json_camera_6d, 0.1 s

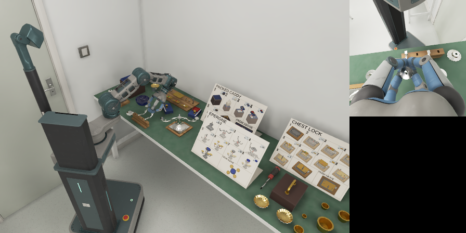R -172 -44 1825, -55 83 1, -6 -5 100, 0, tips 0 -7 157, 12 0 158, 0 7 158, -12 0 155. Base. Camera 2001, 0 -79 -62
{"arm": {"position": [-0.172, -0.044, 1.825], "rotation": [-0.830, -0.553, -0.075, -0.058, -0.048, 0.997], "gripper": 0.000, "thumb": [0.000, -0.007, 0.157], "index": [0.012, 0.000, 0.158], "middle": [0.000, 0.007, 0.158], "ring": [-0.012, 0.000, 0.155]}, "base": [0.000, 0.000, 0.000]}

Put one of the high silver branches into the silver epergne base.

{"arm": {"position": [-0.171, -0.041, 1.830], "rotation": [-0.818, -0.571, -0.074, -0.073, -0.024, 0.997], "gripper": 0.000, "thumb": [0.000, 0.009, 0.148], "index": [-0.012, 0.000, 0.143], "middle": [0.000, -0.017, 0.142], "ring": [0.005, 0.000, 0.145]}, "base": [0.000, 0.000, 0.000]}
